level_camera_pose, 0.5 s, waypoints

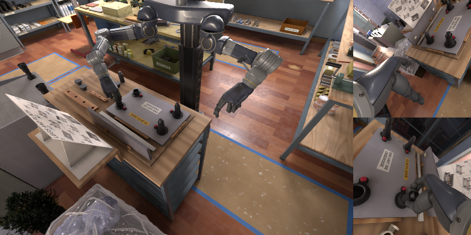R -370 651 743, 0 100 0, 55 0 -83, 24, tips 15 26 124, 23 64 125, 4 65 125, -10 43 55, -22 42 51. L 203 536 518, 0 100 0, 92 0 40, 96, tips 15 12 123, 23 -106 124, 6 -106 125, -10 -40 66, -22 -39 60. Base. Camera 1605, -3 75 67, 100 4 0
R408663436500600500555500417024t500500500i500500500m500500500r500500500l500500500 L551634380500600500592500540096t500500500i500500500m500500500r500500500l500500500 B500500500

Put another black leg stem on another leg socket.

R408661436500600501555500417044t500493500i500512500m500510500r500499504l501497504 L551634379l501501500
